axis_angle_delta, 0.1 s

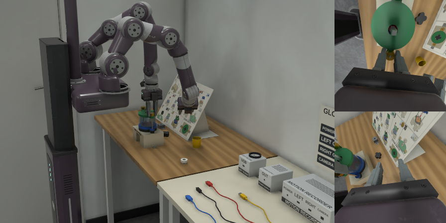R 466 -49 184, 26 72 -64, 94 -34 0, 44. L 315 22 173, 0 1 -100, 100 -7 0, 25. Base. Camera -436 -1794 803, 40 87 -30, 91 -42 0

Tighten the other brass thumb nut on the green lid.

right position: 0.0 0.0 0.0; rotation: -0.98 -0.21 0.03 0.1
left position: -0.2 0.0 0.0; rotation: 0.00 0.96 -0.27 0.1; gripper: 4.4
base: 0.0 0.0 0.0
